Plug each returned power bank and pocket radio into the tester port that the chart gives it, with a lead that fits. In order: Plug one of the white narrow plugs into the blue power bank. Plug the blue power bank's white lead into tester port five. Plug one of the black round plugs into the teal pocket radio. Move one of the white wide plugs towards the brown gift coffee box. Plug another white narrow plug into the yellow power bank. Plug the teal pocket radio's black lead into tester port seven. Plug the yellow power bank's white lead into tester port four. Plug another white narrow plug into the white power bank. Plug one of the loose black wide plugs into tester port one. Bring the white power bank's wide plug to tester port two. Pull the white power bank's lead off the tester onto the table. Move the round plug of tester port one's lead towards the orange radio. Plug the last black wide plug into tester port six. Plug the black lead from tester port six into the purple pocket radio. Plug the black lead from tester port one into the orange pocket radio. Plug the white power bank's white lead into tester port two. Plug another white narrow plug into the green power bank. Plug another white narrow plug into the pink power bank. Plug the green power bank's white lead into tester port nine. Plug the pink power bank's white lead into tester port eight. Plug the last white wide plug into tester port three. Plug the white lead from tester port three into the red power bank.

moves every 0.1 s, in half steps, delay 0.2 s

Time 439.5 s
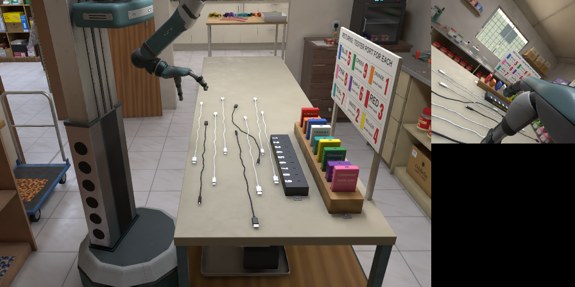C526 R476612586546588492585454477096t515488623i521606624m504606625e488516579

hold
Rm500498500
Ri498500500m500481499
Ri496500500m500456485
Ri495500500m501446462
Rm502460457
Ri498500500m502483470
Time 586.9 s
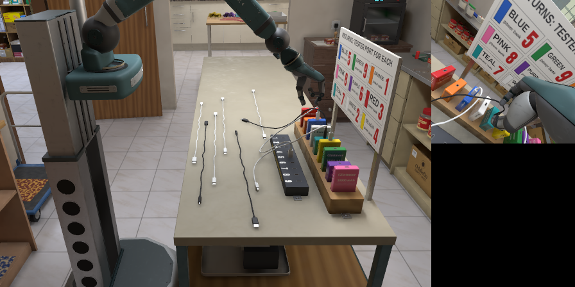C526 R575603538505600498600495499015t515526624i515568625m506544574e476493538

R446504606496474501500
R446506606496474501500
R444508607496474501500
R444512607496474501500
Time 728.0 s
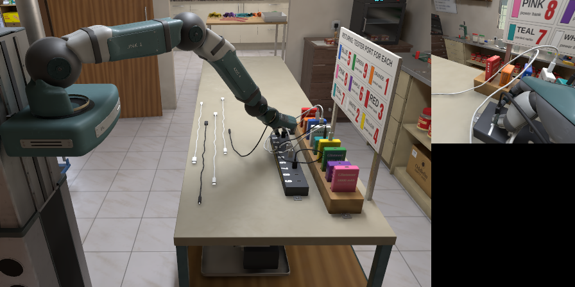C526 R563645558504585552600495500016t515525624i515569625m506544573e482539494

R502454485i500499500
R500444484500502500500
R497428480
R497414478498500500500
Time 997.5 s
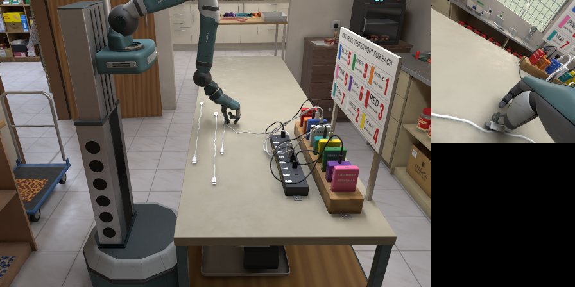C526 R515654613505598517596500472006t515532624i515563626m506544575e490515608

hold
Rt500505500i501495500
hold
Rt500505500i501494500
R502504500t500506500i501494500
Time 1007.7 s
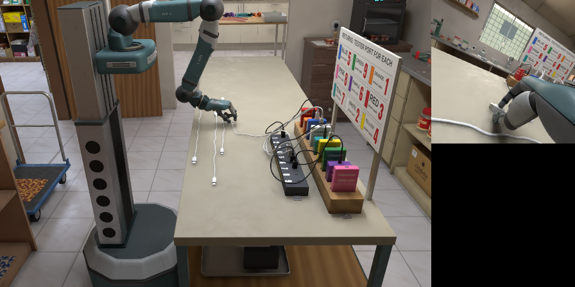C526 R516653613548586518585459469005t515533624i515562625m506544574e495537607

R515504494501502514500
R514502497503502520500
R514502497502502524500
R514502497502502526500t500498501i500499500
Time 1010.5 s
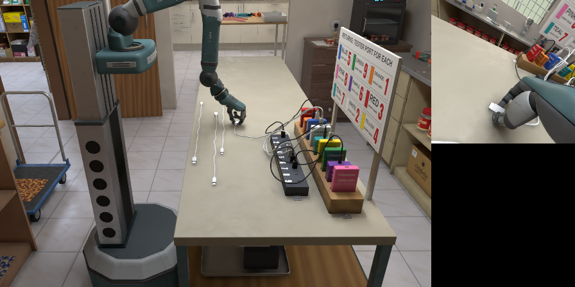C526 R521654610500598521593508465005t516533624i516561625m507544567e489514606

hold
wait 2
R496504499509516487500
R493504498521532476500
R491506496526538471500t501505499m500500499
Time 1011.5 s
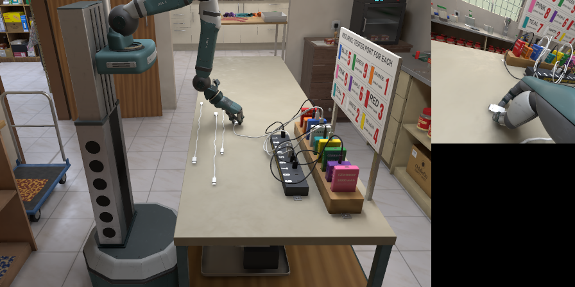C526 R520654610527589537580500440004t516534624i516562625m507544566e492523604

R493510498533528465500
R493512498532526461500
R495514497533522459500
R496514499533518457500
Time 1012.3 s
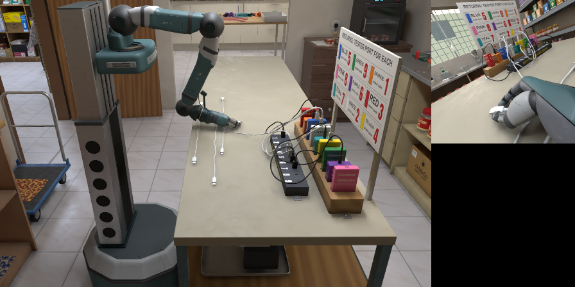C526 R520656610577539551555500417004t517534624i517561625m507544566e495557603

hold
Rt498506498i500495499
Rt499511496i501490497
Rt500516494i502485495m500500499
R500498498500500502500m500501498
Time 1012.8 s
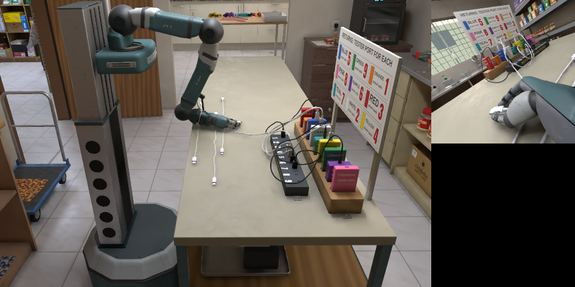C526 R520656610578537551555500416004t517534624i516561625m507544566e495557603

R505470495491498513500m500501498
R509440487479496524500t500515495
R514428474468492529500t500513495i501486495m500500499
R519432462461490526500t499508497i500491497m500500499
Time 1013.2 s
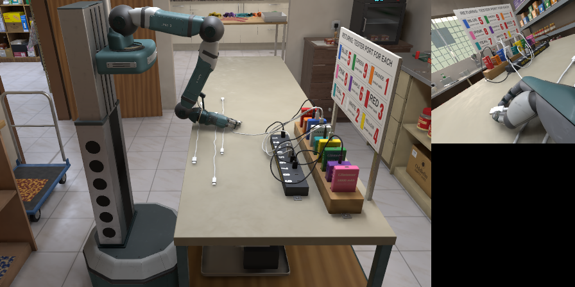C526 R521652609575544550556499417003t517535624i517560625m507545564e495545602

R522440457458488523500t500507498i501493498
R524446455458486521500t500506498i501494498
R527450452458484521500
R533452449458482523500t501508498i501493498
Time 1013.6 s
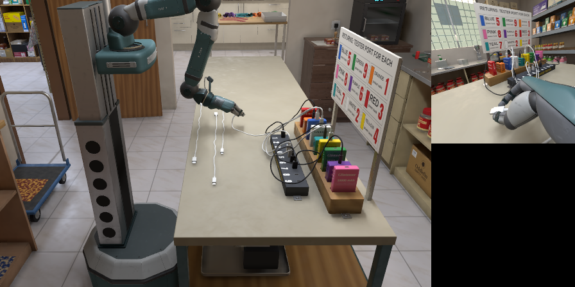C526 R525639601561570538563487424004t516534624i516560625m507545563e490519597

R536456446458482523500t500510498i501492498
R539458443460480522500t501511497i502490497
R547462439461478524500t501512496i502488496
R550466438463478526500t501514495i502486495
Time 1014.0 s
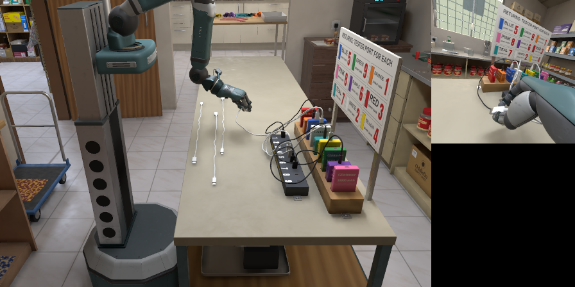C526 R531630589544588520576477439003t516535624i516561625m507545563e481502593

R556470436465476525500t501515495i502484495
R560474434465474525500
R562482433467472523500
R560488434468474522500i503485494
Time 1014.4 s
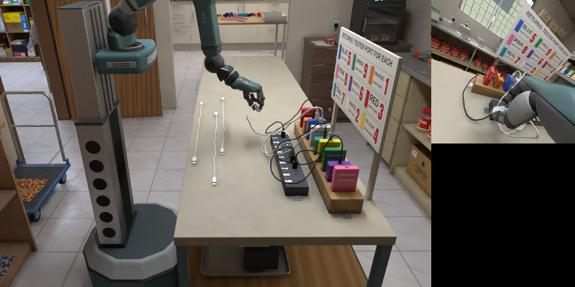C526 R542624575524597501589478460003t516535624i516561625m507545563e475496591

R556498436472476521500
R551508442478478518500
R548520451483482513500
R543528456486486510500
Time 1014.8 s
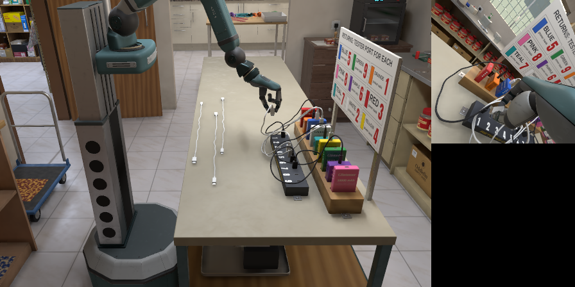C526 R554622560509598483598487482003t516535624i516560625m507545563e477500587

R535532460490490509500
R531534466491492506500
R520538474493494504500
R512540483t501513496i501488496
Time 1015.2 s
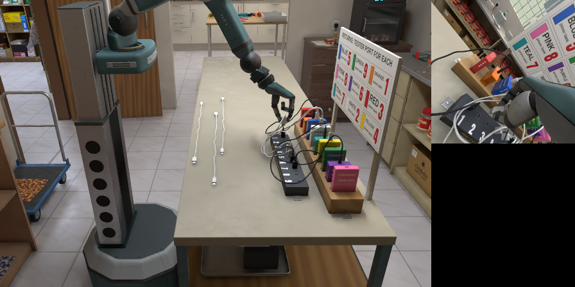C526 R563628551503597474600494492003t516535624i516560625m507545563e482510583

R507538488t500511496i501489496
R502536491t500506498i501494498
R501522496500500500500
R500506498
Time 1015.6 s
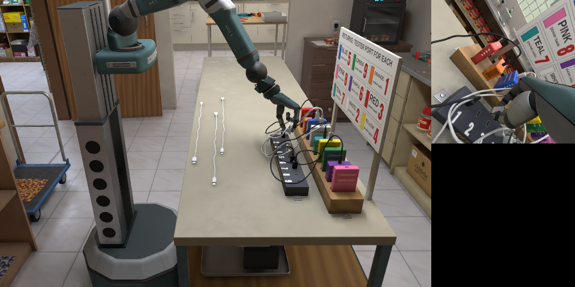C526 R565637547502596472600496494003t516534624i516560625m507545563e485518581

hold
hold
R488508511500502494500
R479514522503506489500
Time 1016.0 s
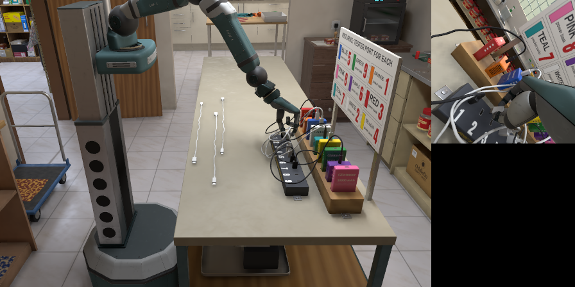C526 R565639547502596472600496494004t516534624i516561625m507545563e485519581

R484516516502504491500
R495512505
R500510500
R502506500
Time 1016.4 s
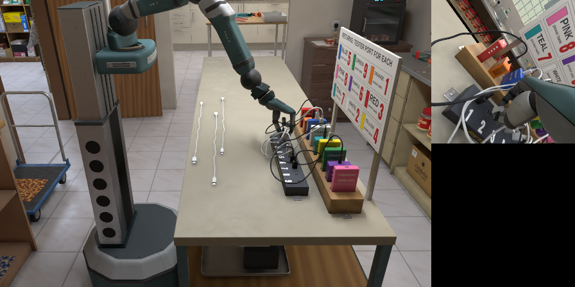C526 R562641550507596472599490492004t516534624i516561625m507545563e485519581

hold
R500502498
hold
R500502500
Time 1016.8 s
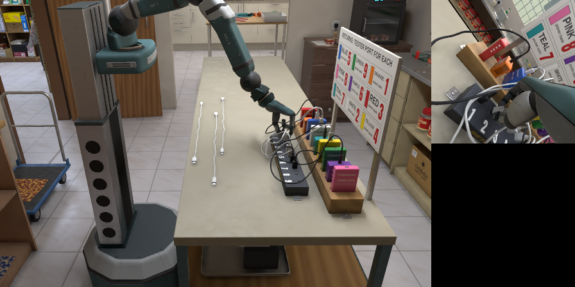C526 R563642550507596472599490492004t516534624i516561625m507545563e485520581

Rt500509498i501491498
R500502500t500510497i501490497
Rt500511497i501488497
R500500500
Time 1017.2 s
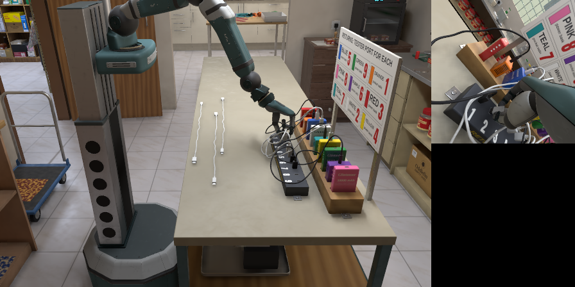C526 R563642549507596472599490492003t516535624i516561625m507545563e485520581

R500498500t501510497i502489497
R502498500t500508498i501491497
Rt500504499i501495499
R502500501t500504499i500496499m500499502
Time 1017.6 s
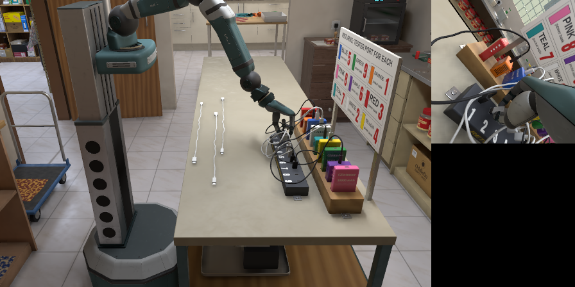C526 R563642549507596472599490492003t515535624i516561626m507545563e485520581

R500502502t500504499m500499503
Rm500499504
R500502502
R501502504502500500500
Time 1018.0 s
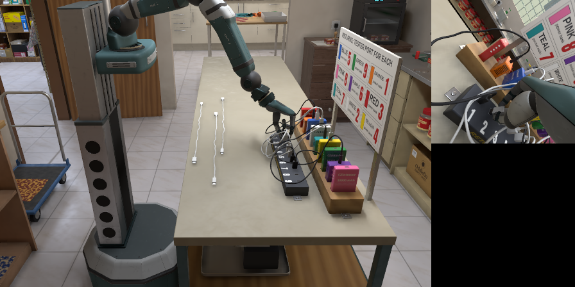C526 R563642550507596473599490492003t515534624i515561626m507544565e485520581

hold
hold
hold
R499502502t501505499i501494499
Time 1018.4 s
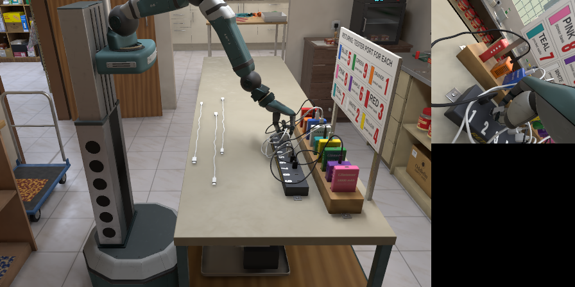C526 R563642550507596473599490491003t515534624i515561626m507544567e485520581

R499502504
Rt501506498i501493498
R501500504m500501499
Rt501506499i501494498
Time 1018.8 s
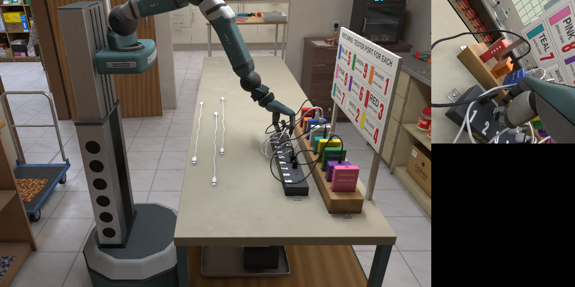C526 R563642551507596473599490492003t515534624i515561626m507544567e485520581

Rt501505499i501495499m499500500
hold
R500502500m500500501
Rm500500501
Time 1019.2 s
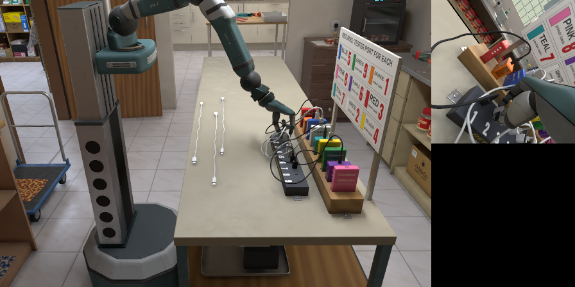C526 R563642551507596473599490492003t515534624i516561626m506544566e485520582

hold
hold
Rt501509498i501491497
Rt501514496i502486495
Rt502519494i503481493m500500498
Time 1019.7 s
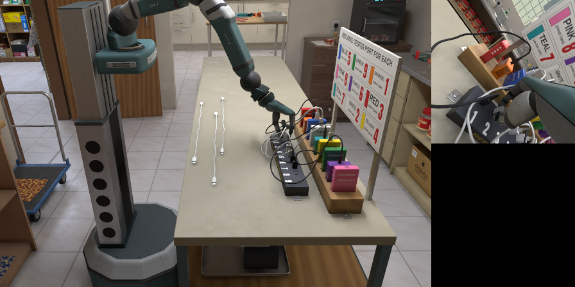C526 R563642551507596473599490492003t515534624i516561626m506544567e485520582

R498502500498500499500t502521492i503480492m500500497
R498504500500500498500t502515495i503486495
R500506500502502500500t502516494i503484494m500501498
R500506498504504499500t502518493i503482493m500501498
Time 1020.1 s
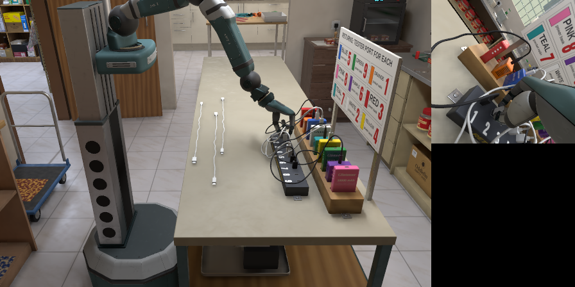C526 R563642551508596473599489492002t514535624i515560626m506544565e485520582

R500508498t503520493i503480492
R500508500502502500500
hold
hold
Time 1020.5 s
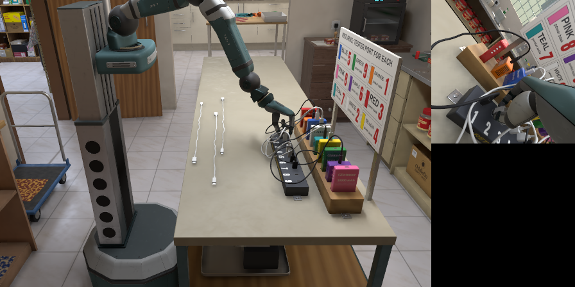C526 R563643551508596474599489490002t514535624i515560625m506545563e486520581

R500508500t503523491i504477490
R500510498t504528488i505472487
R498512499t504529487i503471486
R498514500499498502500t505529487
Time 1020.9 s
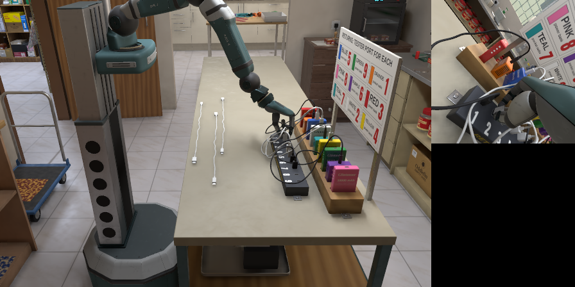C526 R563643551508596474599489489001t514536624i520560626m506545563e486521581

R498514500
hold
hold
R498516499502502501500t507532484i505467483
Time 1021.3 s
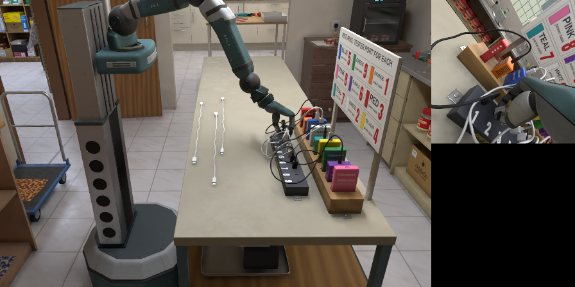C526 R563643551508596474599489490001t512536624i517560625m506545563e486521581

R498518499t508533483i506466482
R498520499502502501500
R498522499502502501500t508533484
R498522499502502501500
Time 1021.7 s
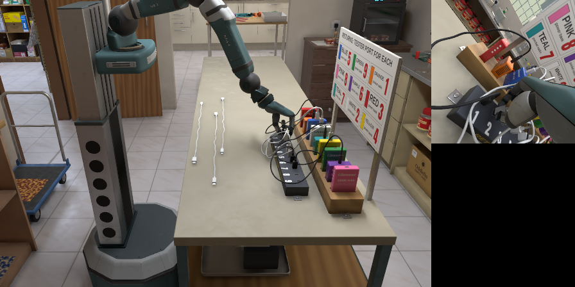C526 R563644551508596474599489489000t511537623i516560625m506545563e486521581

hold
hold
hold
R496518499504504499500
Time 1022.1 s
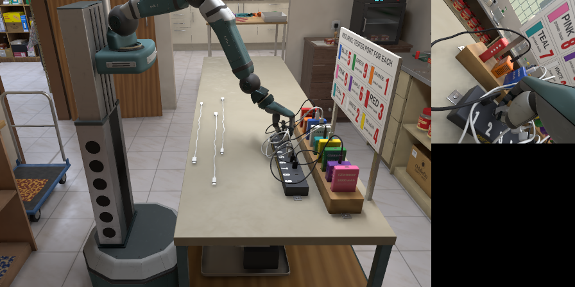C526 R563644551508596475599488488000t510538623i516561625m506545563e486522581

R494516501507508496500
R494516501509510496500
R494516501509510496500
R494516501507508496500
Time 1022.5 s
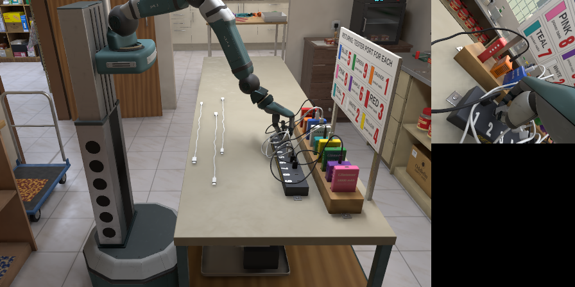C526 R563644551510597478598486484000t510538623i516561625m506545563e486521581

R495518503t510531485
R495518505504502501500
R495518503502502501500
hold
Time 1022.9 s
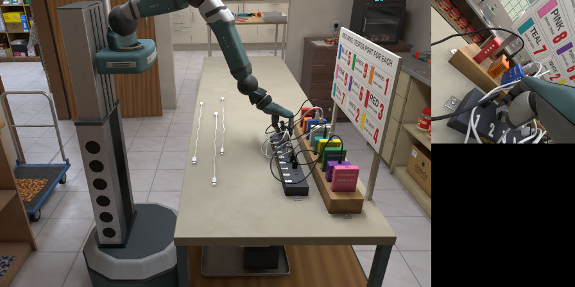C526 R563644551512597481596483479000t509538623i516561625m506545563e486521581

R497518503
hold
hold
R495518505502502501500
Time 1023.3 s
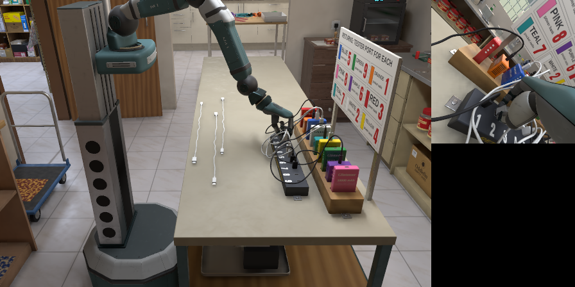C526 R563644551513597481596483478000t509538623i516561625m506545563e486522581

R495518505504502501500
R495520505504504501500t510532485
R495520505504504501500
R495520505504502501500
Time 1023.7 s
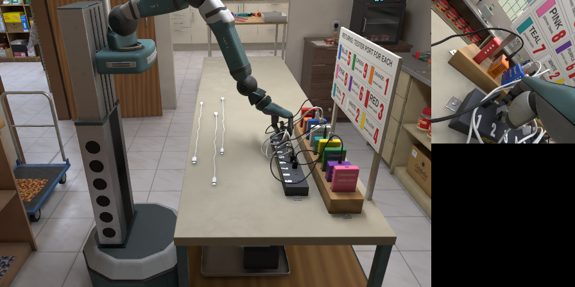C526 R562645551513597482596483477000t508538623i516561625m506545562e486522581

R495522505504502501500
hold
R497520503
R497520503
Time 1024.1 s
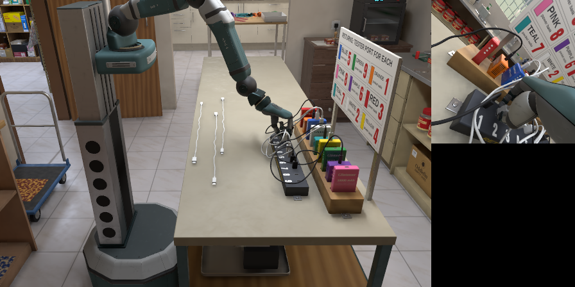C526 R562645552515598483595482475000t507539622i516561626m506545562e486522581

hold
hold
hold
hold
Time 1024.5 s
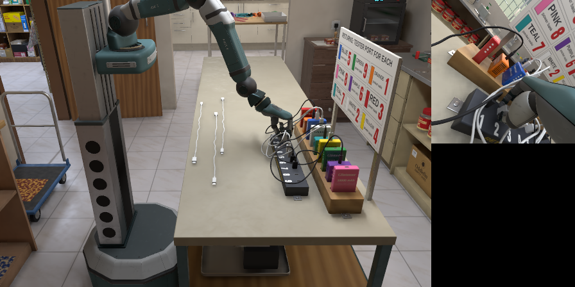C526 R562646552514598484595482475000t507539622i516561626m506545562e486523581

R497516503
R497518503
R497520503503502503500
hold
hold
